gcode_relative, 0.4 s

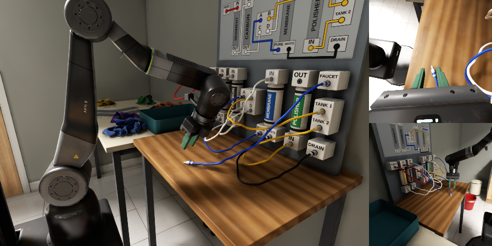R 441 -36 888, -12 49 -86, 97 25 0, 29. Base. Camera 90 -628 1171, 47 83 -29, 87 -50 -1

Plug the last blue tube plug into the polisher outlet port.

G91 G1 X8.4 Y0.3 Z-14.8 A-0.4 B0.2 C2.5 S28.9
